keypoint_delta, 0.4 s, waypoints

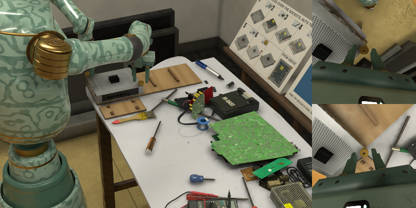R -64 1083 1775, 0 100 -1, 99 0 -17, 40. L -288 1088 1846, 0 100 0, -80 0 60, 39. Base. Camera 1159, 0 56 83, 100 0 0

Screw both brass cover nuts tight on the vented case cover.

R500514498507499501493499503 L500508502506501496496500504 B500500500
